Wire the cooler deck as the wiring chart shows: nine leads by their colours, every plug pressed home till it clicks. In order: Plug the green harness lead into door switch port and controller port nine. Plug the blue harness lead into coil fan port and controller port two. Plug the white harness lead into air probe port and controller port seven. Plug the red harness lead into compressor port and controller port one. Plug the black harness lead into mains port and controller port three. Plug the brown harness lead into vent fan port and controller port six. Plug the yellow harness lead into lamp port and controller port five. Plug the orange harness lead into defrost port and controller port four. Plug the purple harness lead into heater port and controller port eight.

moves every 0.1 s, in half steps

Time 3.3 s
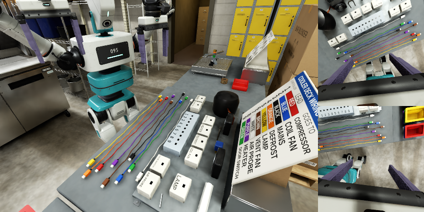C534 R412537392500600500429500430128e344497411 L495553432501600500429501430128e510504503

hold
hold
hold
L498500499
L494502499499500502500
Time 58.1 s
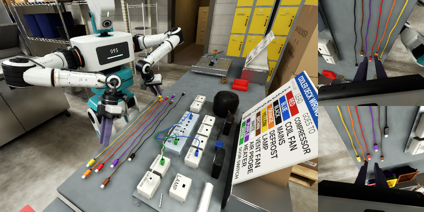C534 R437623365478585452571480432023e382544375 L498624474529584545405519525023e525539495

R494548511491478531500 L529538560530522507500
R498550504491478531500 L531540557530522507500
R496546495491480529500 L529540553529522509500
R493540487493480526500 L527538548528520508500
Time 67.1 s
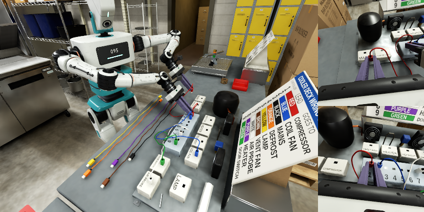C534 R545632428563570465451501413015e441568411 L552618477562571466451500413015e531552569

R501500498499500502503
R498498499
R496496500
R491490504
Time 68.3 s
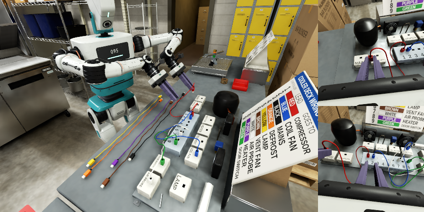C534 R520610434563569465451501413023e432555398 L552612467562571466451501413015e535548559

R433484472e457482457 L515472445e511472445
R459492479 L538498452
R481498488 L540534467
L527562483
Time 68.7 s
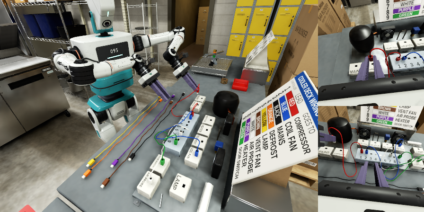C534 R510608430563570465451501413023e425552392 L557611457562571467452501413015e537545549

L514572494498500499500
L503568499
L499544502e502514488
L499520502
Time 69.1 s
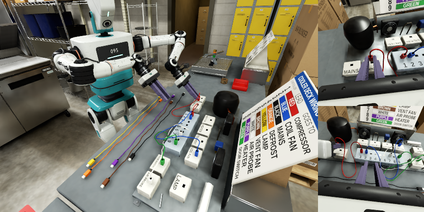C534 R510608430562570465451500413023e425552392 L559624456562571466452500412015e538550546

L500506500
hold
hold
hold
L500504500502500501500
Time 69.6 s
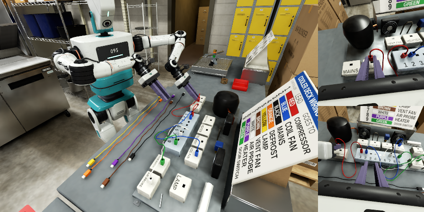C534 R510608430562570465451500413023e425552392 L559625456562571466451500413015e538550546

L500510500501500503500
L500518500501500503500
L502522501
L501522498
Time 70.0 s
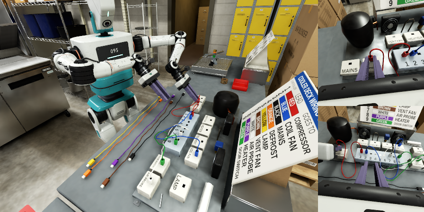C534 R510608430562570465451500413023e425552392 L559629456561572467452500413015e538552545

L500522500
L499522502
L499528502
L499528502
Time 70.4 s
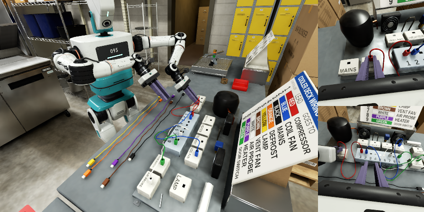C534 R509608430563570465451500413023e425552392 L559631456562571466451500413015e539554545

L502530501
hold
hold
hold
L502514501
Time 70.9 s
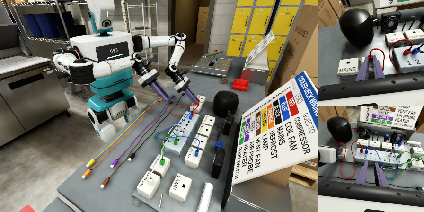C534 R509608430563570465451500413023e425552392 L559632456562570466452500412015e539554544

L500506500
L500502500
L500500500501500503510
R500500500 L500500500501500503503
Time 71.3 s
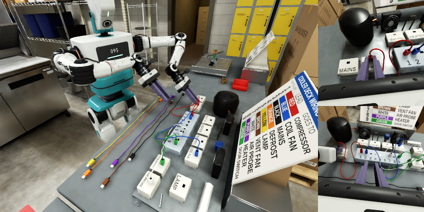C534 R510608430562570465451500413023e425552392 L559632456561572466452500412015e539554545

hold
R497502496501498503500 L496496503
R494502495499494506500 L493488505
R485502485495490513500 L481476510503502499500e499482511
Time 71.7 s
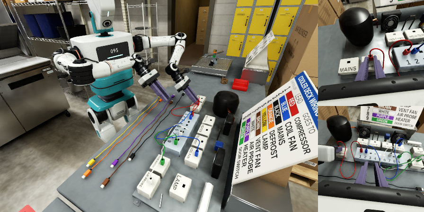C534 R509608429562571466452499412023e424552391 L558631456560572467452500413018e538553545

R476506476493484521500 L469466516506504501500e498474512
R471508469492480528500 L468462517516510504500
R468506466491478529500 L472464515523516508500
R468508466491478531500 L475470514527520509500
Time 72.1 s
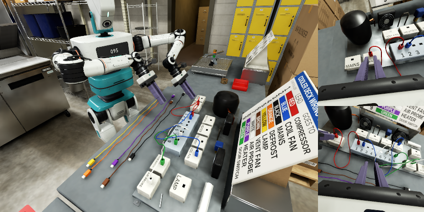C534 R503609423552580470467486407023e419548387 L552623460556577470445507417018e538547548

R469508464491478531500 L474472516529522509505
R467508465491478531500 L474472516531524509500
R467508463491478531500 L474474516531524509500
R468510466491478531500e490480497 L476478521531522509500
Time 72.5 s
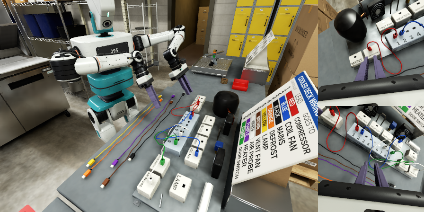C534 R496611415538588471488474404023e414544385 L546617463546586479430521431021e537541547

R468510466491478529500 L479484527531522509500
R468508466491478529500 L481492533529522509500
R469510464491478531500 L482498535529522509500
R471512465491478531500 L486504536531522509500
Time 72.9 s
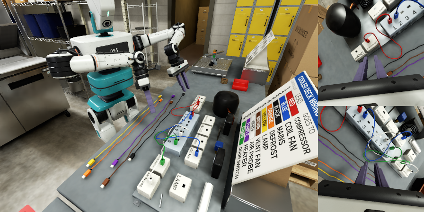C534 R489613407522593471510468406023e413542385 L542615470538592492419529450023e536538547

R471514465491478531500 L490508537531522509500e498486487
R471514465489478530500 L491512538529522509500
R471516465489478530500 L494514537529522509500
R473518466491478529500 L494518537531522509500
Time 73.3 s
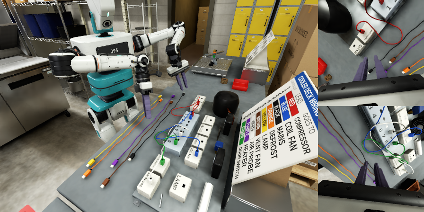C534 R484616401508594467531466411023e415541386 L540617477533594506411533469023e536536544

R474520464491478529500 L495520536532522508500
R476522465491478531500 L495520536532522508500
R476524467489478530500 L497518537529522509500
R480526469490478528500 L497520537529522509500
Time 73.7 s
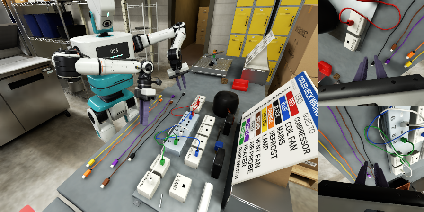C534 R477621392491591460555471422023e418543388 L539621486529593525405531495023e537537540

R481528467491478529500e524508515 L497522537529522509500
R482530466491478531500e527506518 L496520534529522509500
R484530467489478530500e525512517 L496520534529522509500
R483530468490478528500 L496522534531524509500
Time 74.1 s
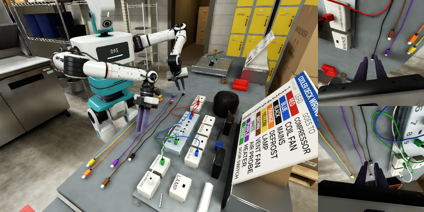C534 R473627385478584451573481435023e423545391 L538626494528587540404523517023e537538534

R483530468491478529500 L498524530531522509500
R483532468491478529500 L500528527529522509500
R484530469491480527500 L504532522529522509500e499516454
R487524477493484521500 L508532520528522508500e497516453
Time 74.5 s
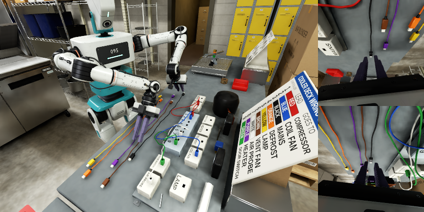C534 R470634378469575441585495448023e427550394 L538632500531578554408510538023e537542526

R492516485494488515500 L509528518526520507500
R497510494496492507500 L508520515520514506500
L504510509510508503500
R500500500500500500500 L501504503504504502500
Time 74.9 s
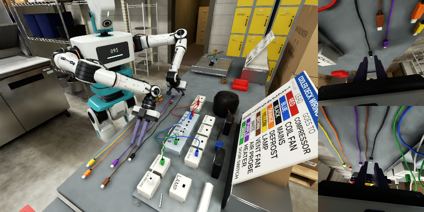C534 R469637376468571437589500454023e429552395 L540636503534571562412500548023e537545519

hold
hold
R497502494 L505502507
R492506485 L510506516
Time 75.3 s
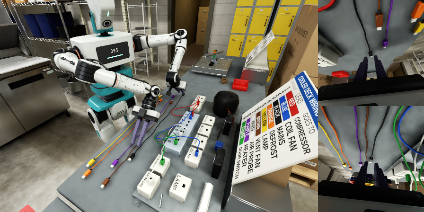C534 R468637376467571438588500453023e429552395 L540637504534571562413499549023e537545520

R484516469 L518514530500496500500
R478528459 L524524540
R481536467 L518534534e507524531
R490536481 L510536521500498500500e505534516
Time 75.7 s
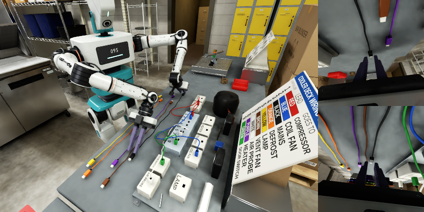C534 R464642369467571438588500453023e425555392 L544642511533571563412499547023e538548526

R497528492 L505528507e503528511
R501518498 L504518502e501516503
R499510502 L500510500e500506500
hold
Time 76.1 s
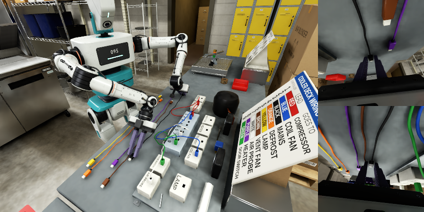C534 R464646368467571437588500453023e425558392 L545646512532571563411499546023e538552527

hold
R500504500500500500477 L500500500500500500477
hold
hold
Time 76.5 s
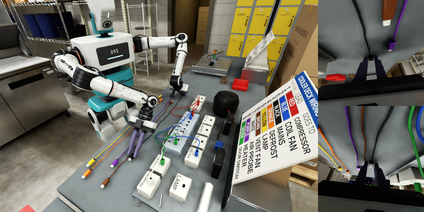C534 R464646368467570437588500453023e426558392 L545646512532571563411499546023e538552527

hold
hold
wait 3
R502498501502502496500 L499496497498498499500
R503490504504504493500 L499492497495496497500
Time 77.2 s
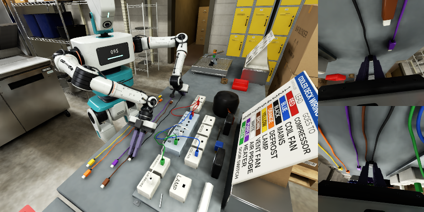C534 R464646368467570437588500453015e425558392 L545646512532571563411500546015e538552527

R505468507506510485500e482468486 L498478495487490495500
R507448513507516479500e475454483 L497466494479484493500
R513436518508520472500 L496458491472480492500
R519438524508522472500 L497454489471478491500
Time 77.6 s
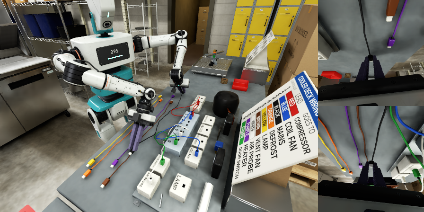C534 R465638370471577443583491445015e420550388 L544641511530577556408508538015e539548536

R527438530510524472500 L501452485472478490500
R533446535510524472500 L505456482472478490500
R539452538509524471500 L507458479471478491500
R542456540509522471500 L508460475471478491500
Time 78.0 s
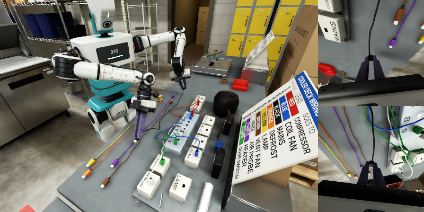C534 R473624378482587454566476429015e417544387 L545629506527587540404523516015e537544549

R543460543509522471500 L512464472471478491500e491488538
R545462544509522471500 L513464471471478491500e491490534
R548464546509522469500 L514466469469478491500e491494531
R550468546509522469500 L517468468470478489500
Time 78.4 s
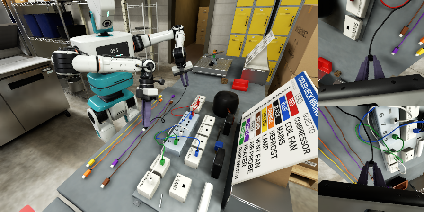C534 R483616387495592462547468418015e417540387 L547621500528593524405530493015e535542557

R550470546511522470500 L518470466472478490500
R550472546510522472500 L518470466471478491500
R550476546509522471500e509492509 L520470465469478491500
R552480547509522469500e511492510 L522472466469478491500
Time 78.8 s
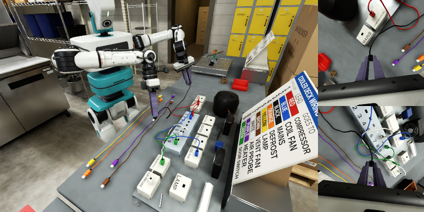C534 R494609397510594468525466409015e418539389 L551615493532594508410533470015e533542562

R554482548509522469500 L522472466469478491500
R554486548509522469500 L522472466469478491500
R556492549509522469500 L525476466470478489500
R556494549509522471500 L528480467471478491500
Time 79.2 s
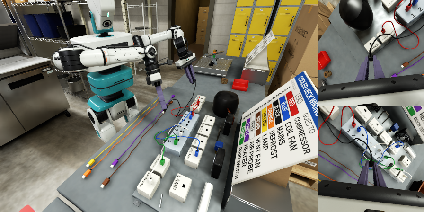C534 R504606407525593471504469405015e422539391 L556609486537593494418530451015e532544566

R556498547509522471500 L534486470471480491500
R561500543509522469500e526506520 L537492472469478491500
R565500536509522469500e526510520 L538502475470478489500
R565500527509522469500e526516520 L536512478470478489500
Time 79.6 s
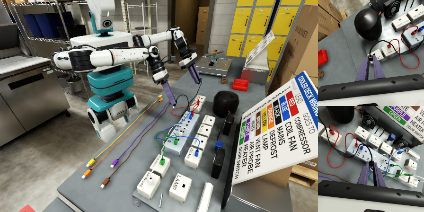C534 R519606417541586471479478405015e428541396 L564607479547586479431521430015e531546568

R565506509509522469500 L526526484469478491500
R563510492508522468500 L518538491469478491500
R550526486508522468500 L509544496470480489500
R535546484509520471500 L503546499473482491500
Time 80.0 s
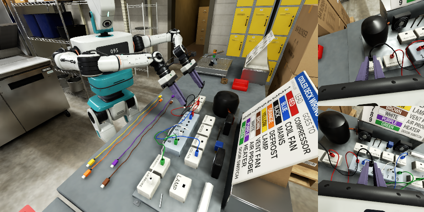C534 R532609417555577468459492409015e432548399 L568615477557576469445508417015e530551572

R517562489507516479500 L497548501480486494500
R504568493503510486500 L498546499488492496500
R500560500502504492500e498534499 L503536499494496499500e503502490
R498546499 L507524499
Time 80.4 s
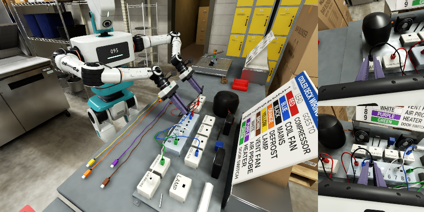C534 R534622416561571466451500413015e432558398 L568624477562571466452500413015e530554571

R500526500500500500500 L509510496
L507506495
R500502500
hold
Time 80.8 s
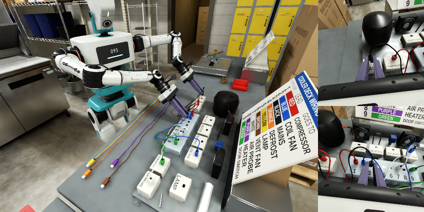C534 R534626416561571466451500413015e432559398 L570626476562571466452500413015e531554570

hold
hold
R504500497 L500504500
R509502496 L500510500
R512508495 L500518500501500498500
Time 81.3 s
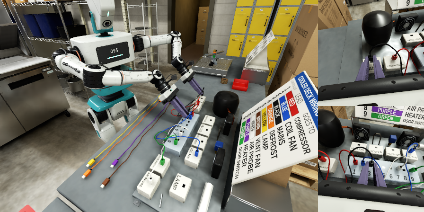C534 R535626415561571466451500413015e432560399 L570626476562571466452500413015e531554570

R512512495 L502522501
R506518497 L500522500
R503522499 L500520500
R500522500 L499524502
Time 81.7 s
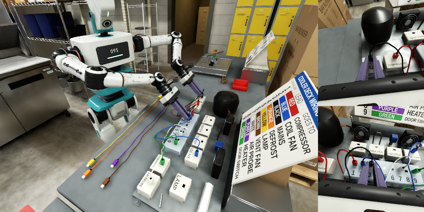C534 R537630415561571466451500413015e433562400 L570631475563570466451501413015e532555568

R500522500 L499528502499500502500
R499528502 L501528503
R500532500 L501530503
R500530500
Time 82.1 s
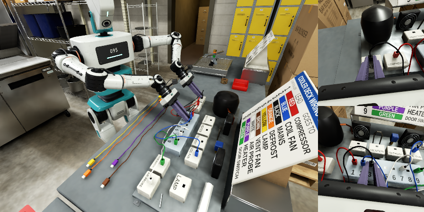C534 R537631415563570465451500413015e433564400 L570632476564568464451500413015e532556568

R500530500
hold
hold
hold
R500514500e502492501 L502514501
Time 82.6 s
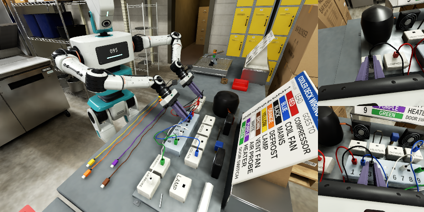C534 R537632415563570465451500413015e433565400 L570632476564568465451500413015e532556568

R500506500 L502506501
R500502500 L500502500
R498500499501500503510 L500500500502500501510
R498500499502500501503 L500498500502500501503
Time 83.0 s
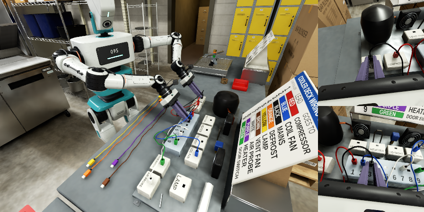C534 R537632415562571466451500413015e433563400 L570632475562570465451500413015e532556568

R498498499 L499498502
R495496502 L496494503
R492488507 L493490505
R480474512498498504500 L481478510502502501500
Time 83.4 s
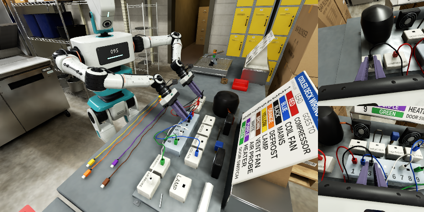C534 R536632415561571466451501413018e433563400 L569632476562570466451500413017e532556569

R466460518496496507500 L468464517506504501500
R454450523495490513500 L465460520516510504500e487484520
R448444522493484521500 L467462519523516508500e490480515
R443448515491480529500 L468466515527520509500
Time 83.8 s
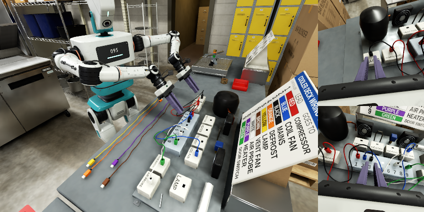C534 R527621420557576468458493409018e430554396 L562623480558576469445508417018e529553574

R436456505492478532505 L467470516531522509505
R431466489492478532500 L468470515531522509500
R429478472491478531500 L464470513531522509500
R430488461491478531500e463466476 L460474511531522509500
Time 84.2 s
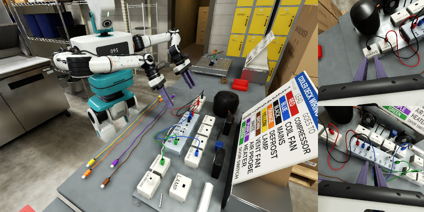C534 R514614419545584471474481405018e424544392 L556617483549584477433519429023e529549573

R431494455492478532500e462470478 L458480507531522509500
R432500449491478534500 L457486505531520509500
R433504447491478534500 L454490501531520509500
R434506445491478531500 L452496497530522511500
